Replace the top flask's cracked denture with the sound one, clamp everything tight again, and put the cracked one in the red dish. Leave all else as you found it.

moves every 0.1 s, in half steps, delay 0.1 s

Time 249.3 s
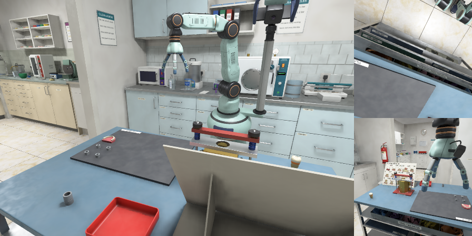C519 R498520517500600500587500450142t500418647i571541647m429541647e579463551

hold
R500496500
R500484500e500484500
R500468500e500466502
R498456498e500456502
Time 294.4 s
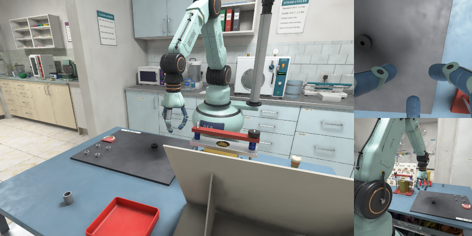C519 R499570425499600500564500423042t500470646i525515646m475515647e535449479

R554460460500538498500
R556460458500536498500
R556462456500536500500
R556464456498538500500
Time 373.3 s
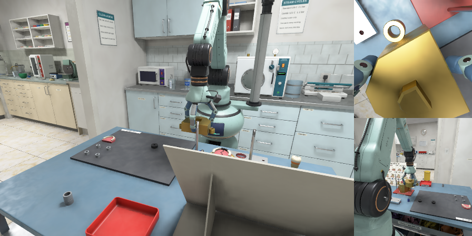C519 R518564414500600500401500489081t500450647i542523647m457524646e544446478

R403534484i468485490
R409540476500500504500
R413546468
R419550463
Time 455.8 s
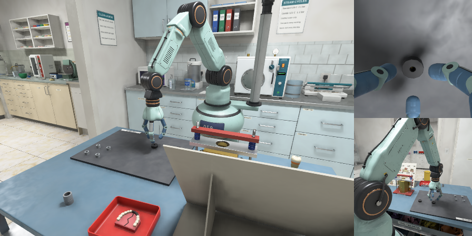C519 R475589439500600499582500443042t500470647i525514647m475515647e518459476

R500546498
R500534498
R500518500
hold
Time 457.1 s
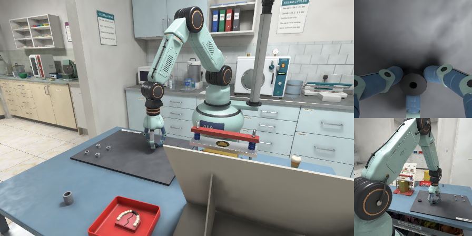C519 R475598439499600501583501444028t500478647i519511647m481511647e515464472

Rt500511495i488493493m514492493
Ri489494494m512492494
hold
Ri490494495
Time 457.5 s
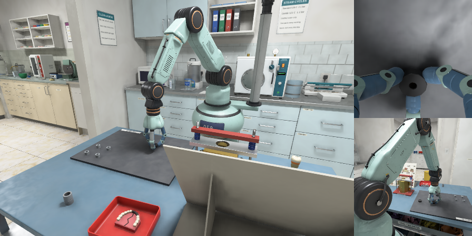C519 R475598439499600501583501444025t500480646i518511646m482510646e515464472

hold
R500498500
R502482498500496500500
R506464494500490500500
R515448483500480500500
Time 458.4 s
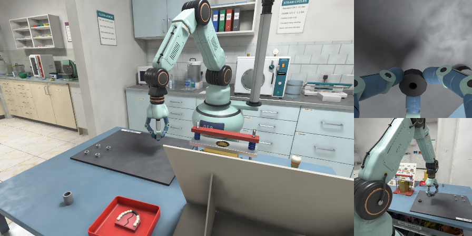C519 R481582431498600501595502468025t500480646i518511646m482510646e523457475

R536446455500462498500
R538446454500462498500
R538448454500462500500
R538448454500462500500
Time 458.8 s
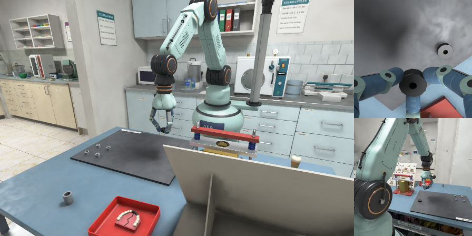C519 R489570421498600500600502496025t500480646i518511646m482510646e530452475

R538448452500462500500
R538450454500462500500i489493495m512491494
R540450452500460498500
R540452452500462498500
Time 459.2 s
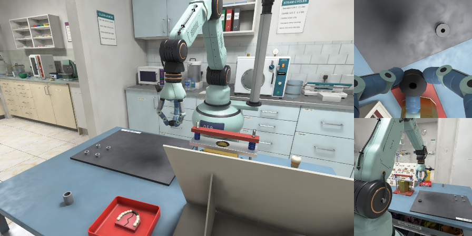C519 R498559411498600500597502526025t500480646i518511646m482510646e536450475

R540454450500462500500
R540454450500462500500t500511495i489492494
R540454450500462500500
R540454450500462500500
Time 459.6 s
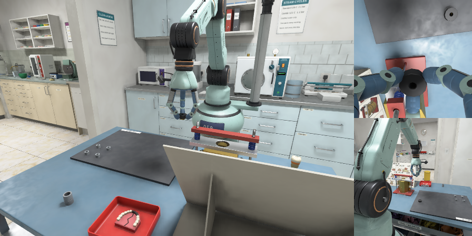C519 R508547398498600500583502556025t500480646i518511646m482510646e542450473

R540456450500462498500
R538460452500464498500
R534468457500470500500
R521480475498482500500
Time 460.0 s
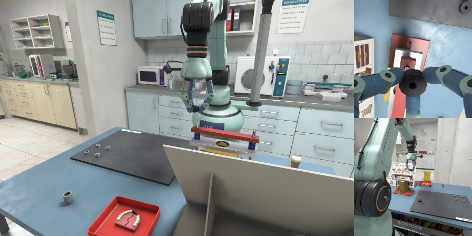C519 R517538388498600500565501576025t500480646i518510646m482510646e545452468

hold
Rt500512495i488492494m513490493
hold
R500504498
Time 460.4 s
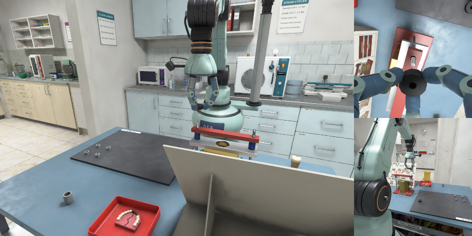C519 R517537387499600499563502578025t500480646i518510646m482510646e545452468

R500520498
R500536500
R498538502
R498532500
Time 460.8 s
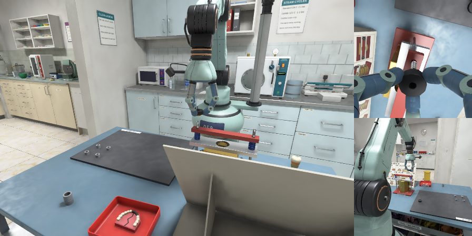C519 R518543387499600499563501578025t500480646i518510646m482510646e544453467

R500528500
R502524500
R500524500
R500522500500508500500
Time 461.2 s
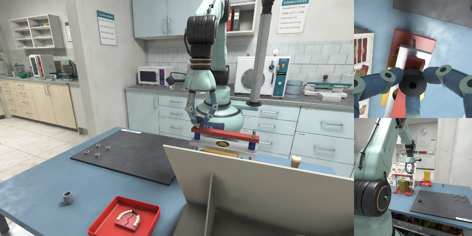C519 R518548387499600499563502578025t500480646i518510646m482510646e544455466

R500514500500544500500
R500504500500584500500
R500500500500602500500t500513494i487491493m514489492
R500500500500606498500t500514493i486490492m515488491
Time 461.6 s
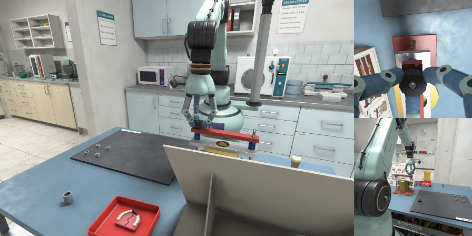C519 R518551387498600499590502544025t500480646i518510646m482510646e544455465

R500500500500606498500
R500500500500606498500
R500500500500606500500
R500500500500604500500
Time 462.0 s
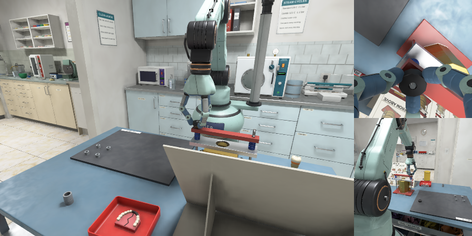C519 R517551387499600500594501465025t500480646i518510646m483510646e544456464

R500500500500604498500
R500500500500608498500
R500500500500606498500
R500500500500606498500
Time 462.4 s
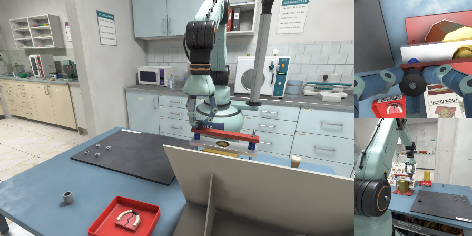C519 R517551387500600501539501408025t500480646i518510645m483510646e543456464

R500500502500604500500
R500500500500604500500
R500500500500606498500
R500500500500606498500
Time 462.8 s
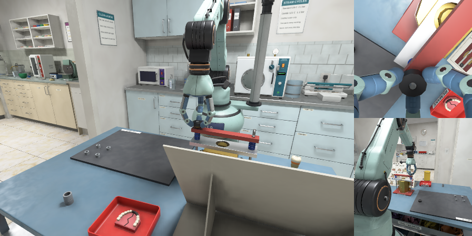C519 R517551387501600501461501408025t500480646i518510645m483510646e543457463

R502500500500606500500
R502500500500606500500
R502500500500608500500
R500500500498606500500m514487492
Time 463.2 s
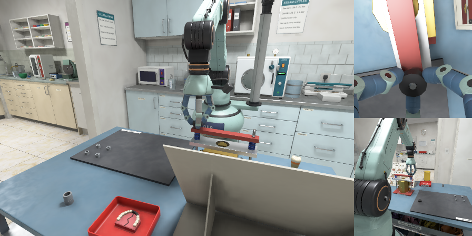C519 R517551387501600501403501474025t500480646i518510645m483510646e543456464

R500500500498606500500
R500500500500606498500
R500500500500606498500
R500500498500606500500
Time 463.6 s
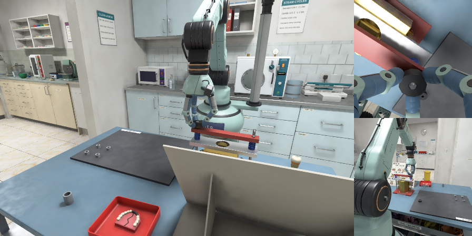C519 R517551387502600499410502544025t500480646i518510645m482510646e543456464

R502500498500604500500
R500500500500606500500
R500500500500608500500
R500500498500598500500t500511496i489493495m511490494
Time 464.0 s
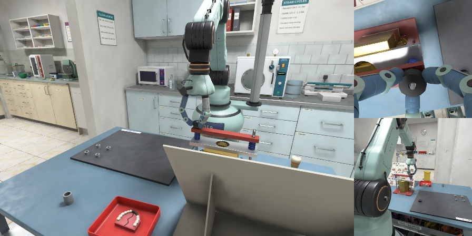C519 R517551387500600499470501595025t500480646i518510645m482510646e543455465

R500500498500562500500t500504499i496498499m504497499
Rt500499500i501500500m499500500
Rt500497500i503501500m497501500
R500502500t500495500i504502500m496502500
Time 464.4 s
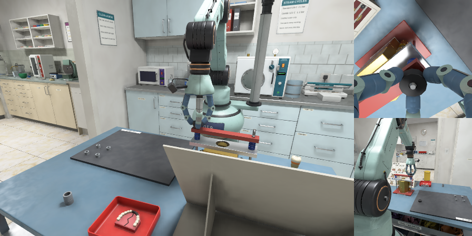C519 R517551387500600499506501600029t500478646i520512646m481511646e543455465

Rt500492500i507504500m493504500
hold
Ri503502500
R500500500500482500500
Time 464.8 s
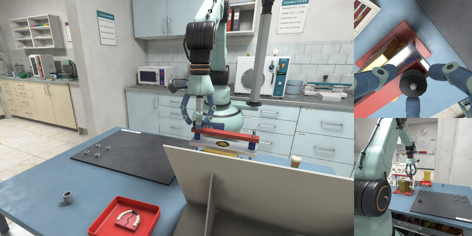C519 R517551387500600499506501600043t500471646i526515646m475514646e543455465

R500500500500440500500
R500500500500406500500
R500500500500396500500
R500500500500394500500
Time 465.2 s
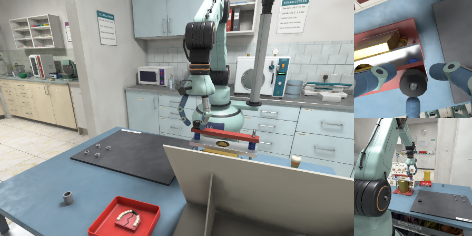C519 R518551387500600499457501590044t500470646i526515646m474515647e543455465

R500500500500392502500
R498500500500392502500
R500500500500392500500
R500500500500392500500
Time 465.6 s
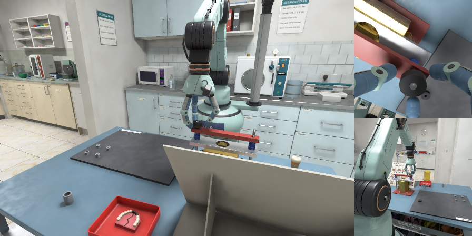C519 R518551387501600500402501520044t500470646i526515646m474515647e543456464

R500500500500392500500
R500500500500392500500
R500500500500390500500
R500500500500390500500
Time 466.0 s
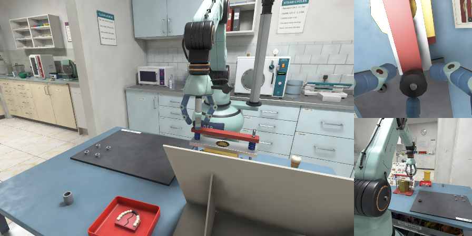C519 R518551387501600500413501450044t500470646i526515646m474515647e543456464

R500500498500392500500
R500500498500392502500
R500500500500390502500
R500500502500392500500
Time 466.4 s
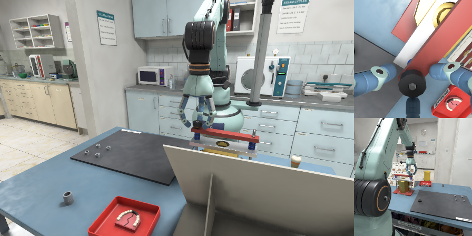C519 R517551387500600501478501402044t500470646i526515646m474515647e543456463

R500500500500392500500
R500500500500392502500
R500500500500394502500
R500500500500394500500
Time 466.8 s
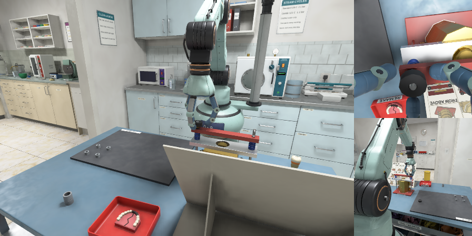C519 R517551387499600501558501418044t500470646i526515646m474515647e543456464

R500500500500394500500
R500500500500394502500
R500500500500392502500
R500500500500392502500
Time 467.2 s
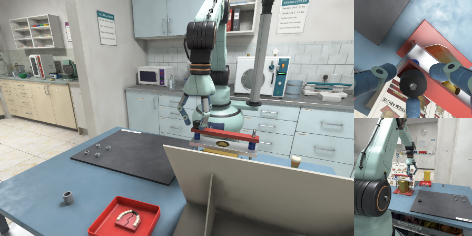C519 R517551387499600500599501487044t500470646i526515646m474515647e543456464

R500500500500392502500
R500500500500390500500t500509500i493496500m508495500
R500500500500392500500t500502499i498499499m503498499
R500500500500410500500t500501500i499499500m502499500
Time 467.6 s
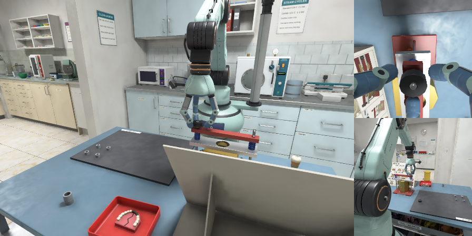C519 R517551387499600499570501571035t500475646i522513646m478513647e543456464

R500500500500450500500t500504500i497498500m504498500
Rt500503501i498499501m503498501
Rt500504500i497498500m504498500
R500500502500518500500t500504500i496498500m504498500
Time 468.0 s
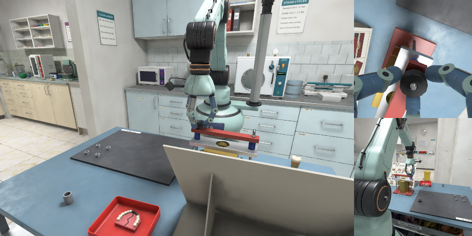C519 R517551387499600499553501585031t500477647i521512646m480511647e543456464

R500500502500560500500
R500500500500594500500t500501500i498499500m501499499
R500502500500606500500t500505498i493497497m508494496
R500502500500610500500t500510495i487494493m514490492
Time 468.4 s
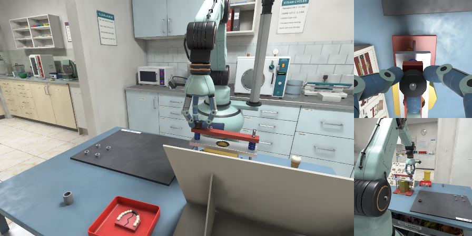C519 R517551387499600499587501548028t500478647i520511647m482512647e544455465

R500500498500608498500t500514494i482492491m518488490
R500500498500610498500t500513494
R500500500500608500500i483493492
R500500500500608500500
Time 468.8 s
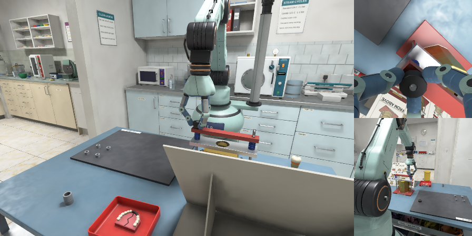C519 R517552387499600501591501459025t500480646i519510646m483511646e543456464

R500500498500610498500m516488491
R500500498500608498500
R500500500500608500500
R500500500500606500500
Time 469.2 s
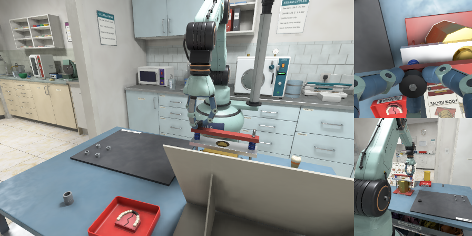C519 R517552387500600501541501409025t500480646i519510646m483511646e543457463

R498500500500610498500
R498500500500610498500
R500500500500608500500i483494492m516487491
R500500500500610500500
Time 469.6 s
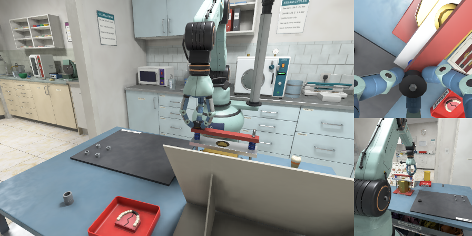C519 R518552387501600501460502408025t500480646i518510646m483511646e543457463

R498500500500608498500
R498500500498608498500
R500500500500610500500
R500500502500608500500
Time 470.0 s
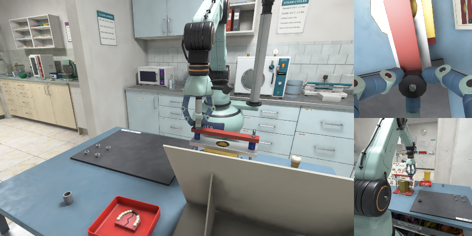C519 R517552387502600500402502478025t500480646i518510646m482510646e543456464

R500500502500606500500
R500500502500608500500
R500500500500608500500
R500500500498610500500
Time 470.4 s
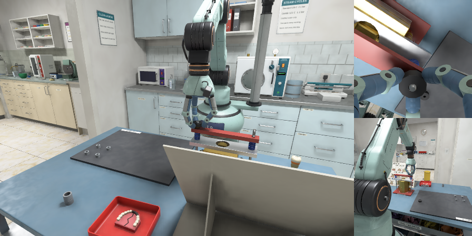C519 R517552387501600499417501556025t500480646i518510646m482510646e543456464

R500500502498610500500
R502500502500608498500
R502500500500610498500i483495492m517488490
R502500500500590500500t500508497i490497496m510492495
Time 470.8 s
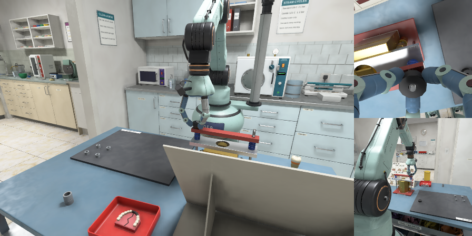C519 R517552387500600499475502597025t500480646i518510646m482510646e543456465

R502500500500550500500t500501499i498499499m502499499
Rt500498500i502501500m499501500
Rt500496500i503502500m497502500
Rt500493500i506504500m492504500
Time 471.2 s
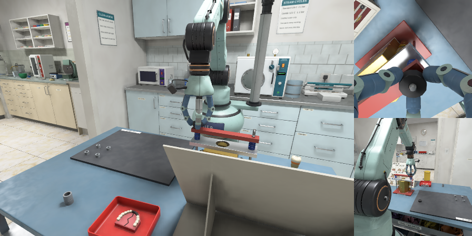C519 R517552387500600498507502600028t500478646i520511646m481512647e543455465

R500500500t500492500i507505500m492504500
Rt500495500i504503500m495502500
Rm498501500
R500500500500496500500
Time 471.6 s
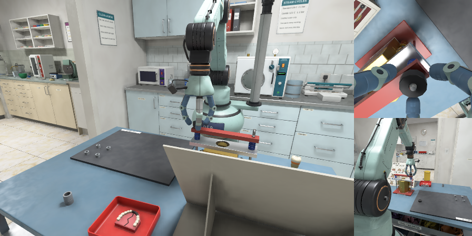C519 R517552387500600499507501600044t500470646i526515646m474515647e543455465

R500500500500462500500
R500500500500420502500
R500500500500398502500
R500500500500392500500
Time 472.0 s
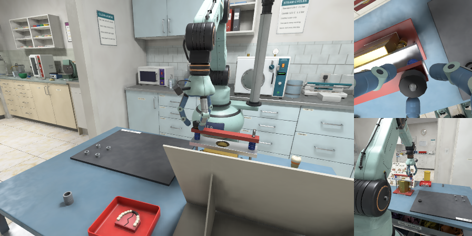C519 R517552387500600498467501594044t500470646i526515646m474515647e543455465

R498500500500392500500
R498500500500394500500
R500500500500392500500
R500500500500392502500
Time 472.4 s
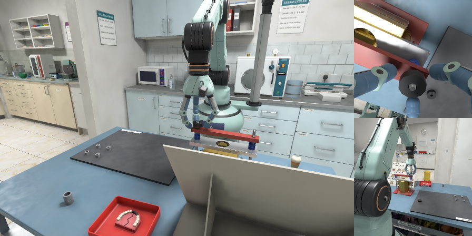C519 R517552387501600499408502540044t500470646i526515646m474515647e543456464

R500500500500392502500
R500500500500390500500
R500500500500392500500
R500500500500394500500
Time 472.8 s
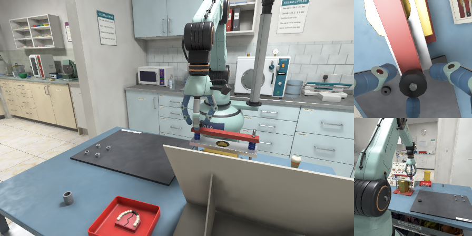C519 R517552387502600500409501459044t500470646i526515646m474515647e543456464

R500500498500394500500
R500500498500392502500
R500500500500390502500
R502500502500390500500
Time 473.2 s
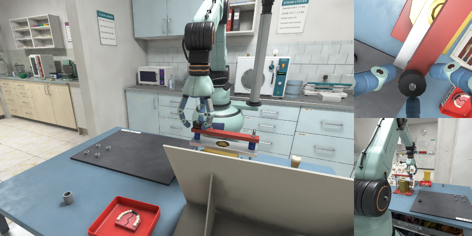C519 R517552387501600501478501402044t500470646i526515646m474515647e543457463

R500500500500392500500
R500500500500392502500
R500500500500392502500
R500500500500392502500
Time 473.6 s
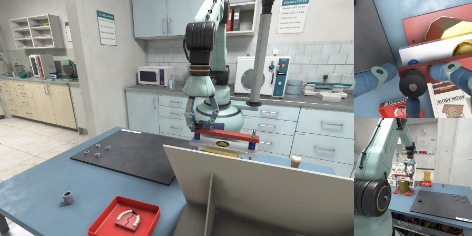C519 R517552387500600501557501418044t500470646i526515646m474515647e543456464

R500500500500392502500
R500500500502392500500
R500500500502392500500
R500500500500392500500
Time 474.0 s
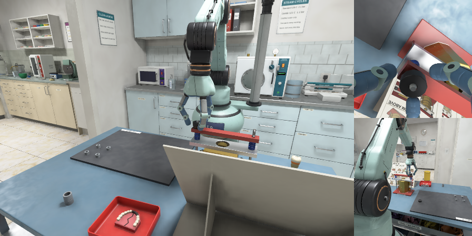C519 R517552387499600501597501476044t500470646i526515646m474515647e543456464

R500500500498392502500
R500500500500394502500t500503500i498499500m503498500
R502500500500392500500t500511500i491495500m510494500
R500500500500396500500i491495501
